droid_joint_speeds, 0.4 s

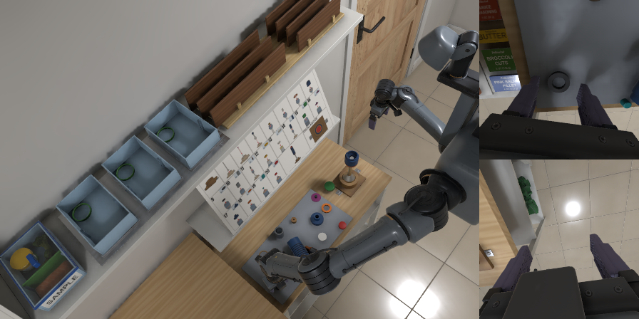R joints 6 -6 15 98 -33 -104 18, 451 -268 123, 0 0 -100, 0 -100 0, 94. L joints 70 71 -124 76 -37 5 -95, 339 588 46, 0 0 -100, -25 -97 0, 60. Torso joints 575. Base. Camera -17 803 1694, 45 -28 -85, -72 -67 -16

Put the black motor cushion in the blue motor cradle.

[0.00, 0.00, 0.00, 0.00, 0.00, 0.00, 0.00, 0.00, -0.13, -0.11, 0.00, -0.14, 0.11, 0.05, 0.03, 0.37, 0.000, 0.000, 0.000, 0.000]
